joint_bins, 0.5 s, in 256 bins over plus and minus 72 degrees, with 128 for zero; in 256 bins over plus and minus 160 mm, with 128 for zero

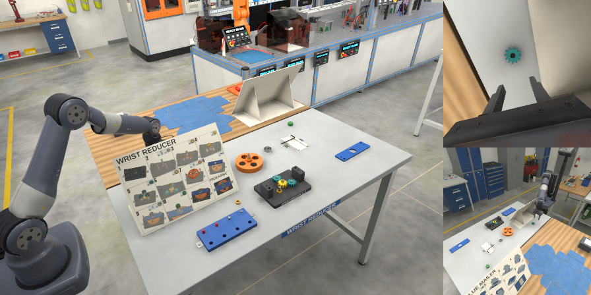R joints -25 49 70 0 61 23, 543 224 64, -1 -1 -100, 4 -100 1, 54. Torso joints 526. Base. Camera 319 -800 834, 39 73 -56, 86 -51 -8

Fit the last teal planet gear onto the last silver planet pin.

131 138 112 128 133 132 124 128 128 128 128
